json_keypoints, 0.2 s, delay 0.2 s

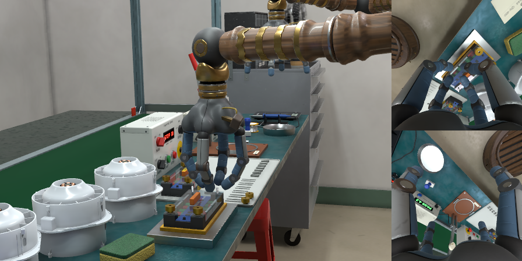R 621 -348 275, 0 0 -100, 0 100 0, 195, tips 0 -110 179, 109 0 179, 0 109 179, -109 0 179. L 593 568 108, 0 1 -100, 6 100 1, 33, tips 0 26 179, 26 0 179, 0 -26 179, -26 -1 179. Base. Camera 272 1627 426, 32 -93 -18, -95 -32 -3
{"right": {"points": [621.3, -347.6, 395.1, 621.2, -455.4, 275.2, 621.2, -240.0, 275.1], "thumb": [0.0, -109.6, 178.9], "index": [109.4, 0.0, 179.0], "middle": [0.0, 109.4, 179.0], "ring": [-109.4, 0.0, 179.0]}, "left": {"points": [593.2, 567.1, 228.0, 595.1, 593.9, 108.1, 591.8, 541.5, 107.9], "thumb": [0.0, 25.9, 178.7], "index": [25.7, 0.4, 178.6], "middle": [0.0, -26.3, 179.2], "ring": [-25.5, -0.5, 178.9]}, "base": [0.0, 0.0, 0.000]}

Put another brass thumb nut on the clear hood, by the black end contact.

{"right": {"points": [621.4, -347.4, 395.5, 621.3, -455.1, 275.6, 621.4, -239.7, 275.4]}, "left": {"points": [577.3, 476.1, 227.6, 573.4, 502.2, 107.6, 580.5, 450.2, 107.6], "thumb": [0.0, 25.3, 178.7], "index": [25.5, 1.2, 178.7], "middle": [0.1, -26.2, 179.2], "ring": [-25.7, -0.4, 178.9]}, "base": [0.0, -0.1, 0.000]}
